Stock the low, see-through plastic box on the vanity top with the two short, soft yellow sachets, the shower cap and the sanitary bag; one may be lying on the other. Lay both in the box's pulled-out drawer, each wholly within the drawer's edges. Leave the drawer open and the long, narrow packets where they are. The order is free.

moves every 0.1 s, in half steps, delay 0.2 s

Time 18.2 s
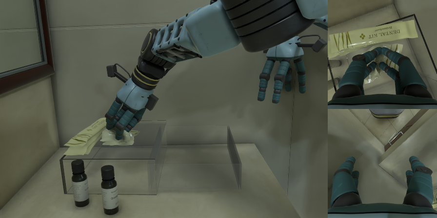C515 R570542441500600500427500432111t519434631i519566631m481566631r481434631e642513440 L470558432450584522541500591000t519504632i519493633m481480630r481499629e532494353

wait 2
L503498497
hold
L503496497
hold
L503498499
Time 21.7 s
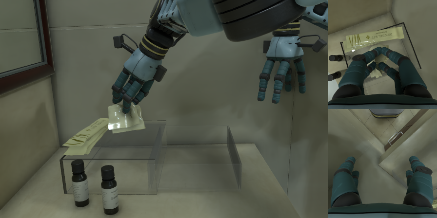C515 R570542441500600500427500432111t519434631i519566631m481566631r481434631e642513440 L476541430450584522541500591000t519504632i519493633m481481630r481498628e526490344

hold
hold
hold
hold
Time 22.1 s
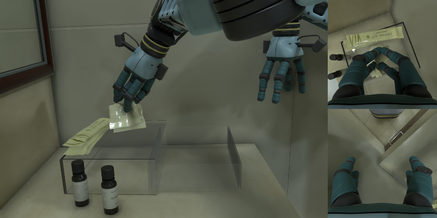C515 R570542441500600500427500432111t519434631i519566631m481566631r481434631e642513440 L476541430450584522541500591000t519504632i519493633m481481630r481498628e526490344

hold
hold
hold
hold
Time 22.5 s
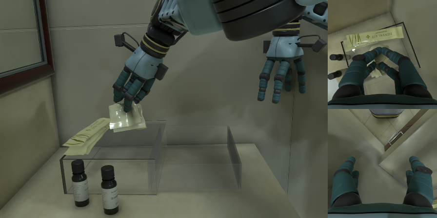C515 R570542441500600500427500432111t519434631i519566631m481566631r481434631e642513440 L476541430450584522541500591000t519504632i519493633m481481630r481498628e526490344

hold
hold
hold
L527498497499500496500e504510499
